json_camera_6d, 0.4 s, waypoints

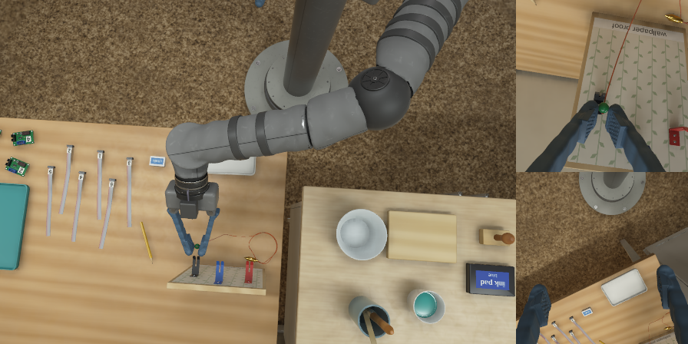R -58 -339 638, 1 12 99, 93 37 -6, 124. L -136 166 783, -4 85 52, 100 6 -2, 10. Camera 1820, -1 -12 -99
{"right": {"position": [-0.058, -0.339, 0.638], "rotation": [0.374, -0.921, 0.108, 0.927, 0.370, -0.057], "gripper": 0.124}, "left": {"position": [-0.136, 0.166, 0.783], "rotation": [0.052, -0.517, 0.855, 0.998, 0.064, -0.022], "gripper": 0.010}}

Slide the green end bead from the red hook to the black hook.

{"right": {"position": [-0.058, -0.339, 0.638], "rotation": [0.374, -0.921, 0.108, 0.927, 0.370, -0.058], "gripper": 0.124}, "left": {"position": [-0.140, 0.170, 0.785], "rotation": [0.053, -0.514, 0.856, 0.997, 0.070, -0.020], "gripper": 0.008}}
